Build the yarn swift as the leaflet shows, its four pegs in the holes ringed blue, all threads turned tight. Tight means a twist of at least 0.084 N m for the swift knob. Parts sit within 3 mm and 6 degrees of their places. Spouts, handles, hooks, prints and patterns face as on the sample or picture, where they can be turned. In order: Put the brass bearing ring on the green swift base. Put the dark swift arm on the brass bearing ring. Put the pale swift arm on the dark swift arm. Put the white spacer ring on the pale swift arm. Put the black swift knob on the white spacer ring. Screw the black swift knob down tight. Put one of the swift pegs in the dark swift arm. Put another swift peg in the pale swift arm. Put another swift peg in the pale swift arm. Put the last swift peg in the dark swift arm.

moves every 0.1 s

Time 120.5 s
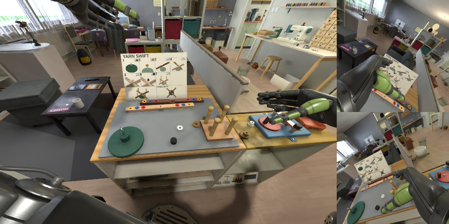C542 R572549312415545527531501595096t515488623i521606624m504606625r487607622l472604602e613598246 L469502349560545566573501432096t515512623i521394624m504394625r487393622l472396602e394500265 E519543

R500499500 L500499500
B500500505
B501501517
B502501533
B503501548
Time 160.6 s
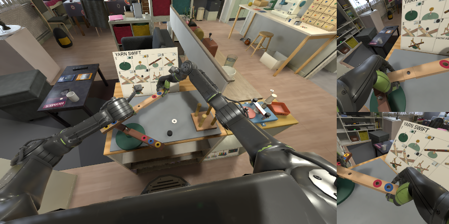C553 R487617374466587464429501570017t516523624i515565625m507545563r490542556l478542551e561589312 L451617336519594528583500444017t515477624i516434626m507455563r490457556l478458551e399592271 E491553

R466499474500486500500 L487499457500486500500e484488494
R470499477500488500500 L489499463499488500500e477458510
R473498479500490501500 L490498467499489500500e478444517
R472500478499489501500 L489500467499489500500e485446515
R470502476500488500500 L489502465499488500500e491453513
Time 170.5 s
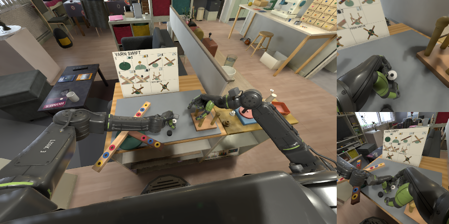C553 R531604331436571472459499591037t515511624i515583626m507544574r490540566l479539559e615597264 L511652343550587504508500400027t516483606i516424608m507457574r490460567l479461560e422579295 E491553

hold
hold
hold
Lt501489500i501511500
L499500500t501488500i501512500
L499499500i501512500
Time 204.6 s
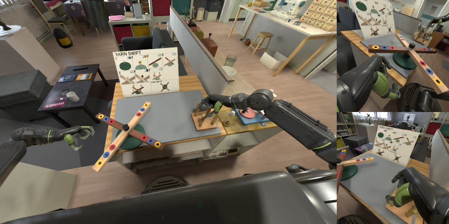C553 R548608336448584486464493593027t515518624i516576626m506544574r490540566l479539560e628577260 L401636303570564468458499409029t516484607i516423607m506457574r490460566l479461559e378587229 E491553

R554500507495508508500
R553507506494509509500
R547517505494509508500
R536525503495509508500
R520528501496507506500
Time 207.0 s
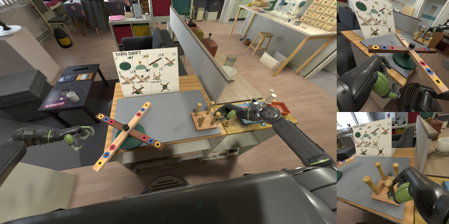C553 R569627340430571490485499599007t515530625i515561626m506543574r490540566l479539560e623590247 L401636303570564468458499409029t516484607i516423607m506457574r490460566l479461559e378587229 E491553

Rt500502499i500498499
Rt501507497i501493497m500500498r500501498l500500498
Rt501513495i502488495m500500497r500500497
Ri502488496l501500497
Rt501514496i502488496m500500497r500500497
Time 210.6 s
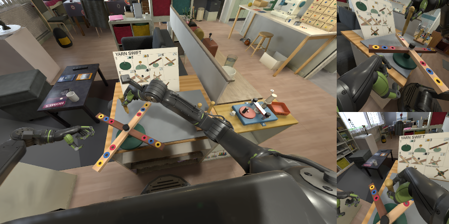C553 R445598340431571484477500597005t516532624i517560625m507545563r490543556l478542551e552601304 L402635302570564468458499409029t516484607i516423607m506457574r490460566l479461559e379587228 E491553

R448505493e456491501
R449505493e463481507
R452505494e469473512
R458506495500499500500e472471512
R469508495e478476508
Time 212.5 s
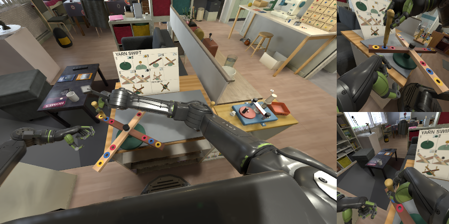C553 R416605337433572484475498597005t516532624i517560625m507545563r490543556l478542551e530585310 L402636302570564468458499409029t516484607i516423607m506457574r490460566l479461559e379587228 E491553

R502500499
R502499499
Rt503515496i501484494
hold
hold
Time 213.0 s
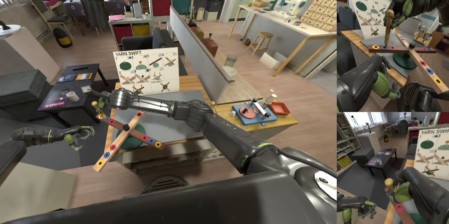C553 R416606337433572484475498597006t518532624i516560625m507545562r490543556l478542551e531584310 L402636302570564468458499409029t516484607i516423607m506457574r490460566l479461559e379587228 E491553

hold
R500500499501500500500e498496501
R500501499e498494503
R501503500501500500500e499495503
R501505500t500515495i503485494e499496502
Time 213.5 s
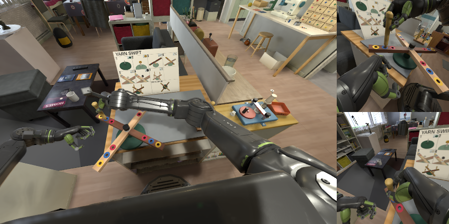C553 R415607337433573485475497597006t518532624i516560625m507545562r490543556l478542551e531583311 L402636302570564468458499409029t516484607i516423607m506457574r490460566l479461559e379587228 E491553

R501505499e499496501
R502505499e499496501
R502505499e499495502
R501505499e499495502
hold
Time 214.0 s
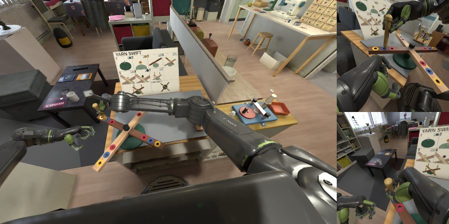C553 R415609337432572485475497597005t519532624i517560625m507545562r490543556l478542551e531580313 L402636302570564468458499409029t516484607i516423607m506457574r490460566l479461559e379587229 E491553

Rt498515495
hold
hold
R502498499
R502493499e499490504
R501490499e499485506
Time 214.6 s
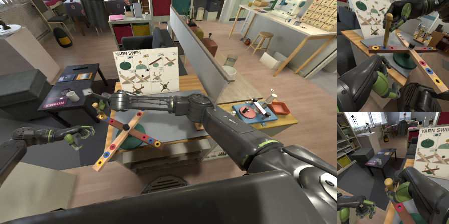C553 R415608337433573485475497597006t517532624i517560625m507545562r490543556l478542551e531578314 L402636302570564468458499409029t516484607i516423607m506457574r490460566l479461559e379587229 E491553

R501488499e499487505
R502492499e499493502
hold
hold
hold
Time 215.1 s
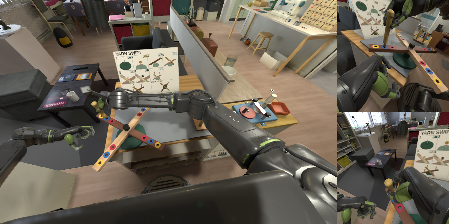C553 R415605337433573485475497597006t516532624i517560625m507545562r490543556l478542551e531575315 L402636302570564468458499409029t516484607i516423607m506457574r490460566l479461559e379587228 E491553

R501500499
R502502500499500500500e499494502
R502504500e499491503
R502505500e498495501
R501505499
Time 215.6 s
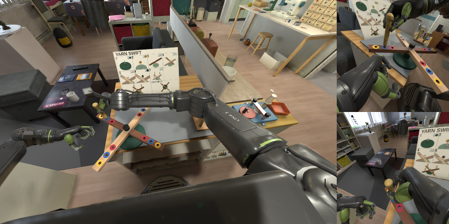C553 R416608337433572484475498597006t516532624i517560625m507545562r490543556l478542551e532573316 L402636302570564468458499409029t516484607i516423607m506457574r490460566l479461559e379587228 E491553

R501505498
R502505498
R502504499
hold
hold
R501501499
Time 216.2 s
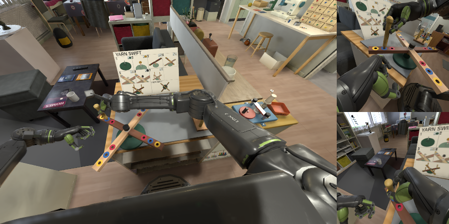C553 R416610337433572484475498597006t516532624i517560625m507545562r490543556l478542551e531574315 L402636302570564468458499409029t516484607i516423607m506457574r490460566l479461559e379587229 E491553

hold
Rt500519493i502481492m500500501
Rt502532485i505469484r500500501l500500501
R501502499t504538480i508464479
R500505499499500498500t504539480i508463478
R499507499499500496500r500500499l501500499
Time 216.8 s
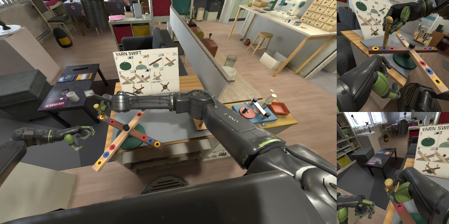C553 R415610337433573484475499597004t516533624i516559624m507545563r490543557l478542552e531574315 L402636302570564468458499409029t516484607i516423607m506457574r490460566l479461559e379587229 E491553

R499508499
R500510499500500497500m500500499
R502511499
R502511499
hold
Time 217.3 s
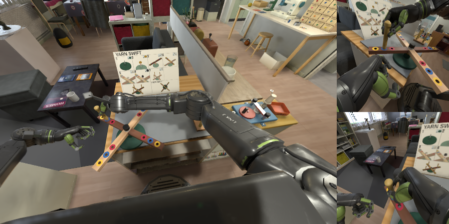C553 R415613337436575484475499597004t516533624i516559624m507545562r490543556l478542551e529575314 L402636303570564468458499409029t516484607i516423607m506457574r490460566l479461559e379587229 E491553

hold
hold
R502506499
R502506499499500499500
R502506501497501499500
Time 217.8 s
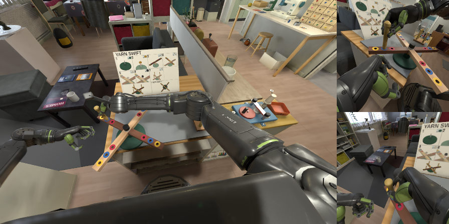C553 R415613337436575483475500597004t516533624i516560625m507545562r490543556l479542551e529575314 L402636303570564468458499409029t516484607i516423607m506457574r490460566l479461559e379587229 E491553

R502506503495501498500
hold
hold
hold
R503499499500500501500t502529487i506470485
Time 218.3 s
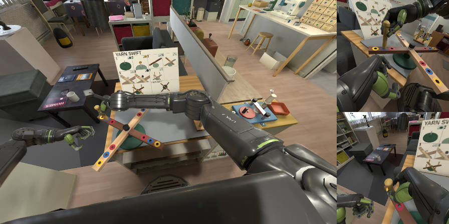C553 R415613338436575481475503597004t516533624i516559625m507545562r490543556l478542551e528574314 L402636303570564468458499409029t516484607i516423607m506457574r490460566l479461559e379587229 E491553

R504493499500500503500t500511497i501489497
R503493499500500503500t500499500i500501500
Rt501497500i501503500e500497501
Rt501496500i500505500
R503498500t500485500i500516500m500499505r500498504l500499503
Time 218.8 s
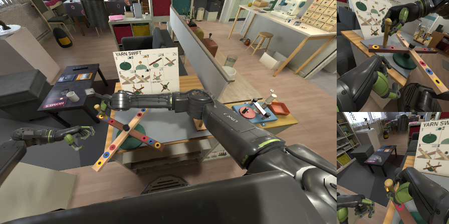C553 R415611338434573481475503597011t516529624i516564625m507545562r490543556l478542551e530574315 L402636302570564468458499409029t516484607i516423607m506457574r490460566l479461559e379587228 E491553

R513495502i499513500m500498507r500499504
R524491505t499491500m500498508r500498507l501498506
R537491506500501501500m500500506l500499503
R547493506m500501505r500500504e544499509
R552496506r500500502l500500502e548496508
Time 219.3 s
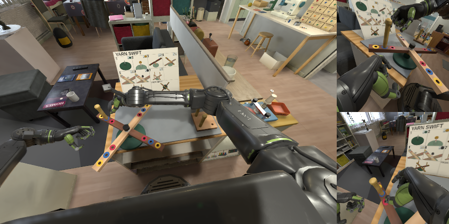C553 R430609341433572482476502597028t515517624i515576625m507543572r490540563l478540556e546574319 L402636302570564468458499409029t516484607i516423607m506457574r490460566l479461559e379587228 E491553

R552497505500500500500r500500502e548496504
R551498504e548497500
R551498505500501500500r500500501l500500502e548495497
R551498505
R552498505501500500500
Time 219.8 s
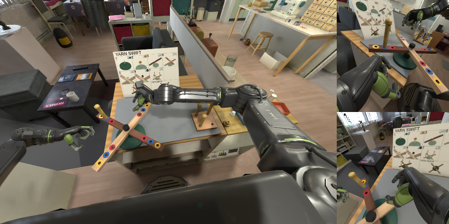C553 R461607345433572483478502597028t515517624i515576625m507544574r490541566l478539559e572571319 L402636302570564468458499409029t516484607i516423607m506457574r490460566l479461559e379587228 E491553

R552499505
R551498505500501501500e545490485
R550498505e544486483
R551498505
R551499505500500500500
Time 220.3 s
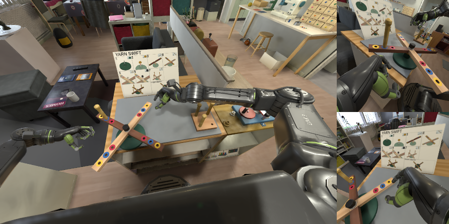C553 R488607348432572484479501598028t515517624i515576625m507544574r490541566l478539559e597566310 L401636302570564468458499409029t516484607i516423607m506457574r490460566l479461559e378587228 E491553

R551498505
R551498506500501500500
R552498505e530480475
R552498505e528479474
R551498505501501500500e524481474
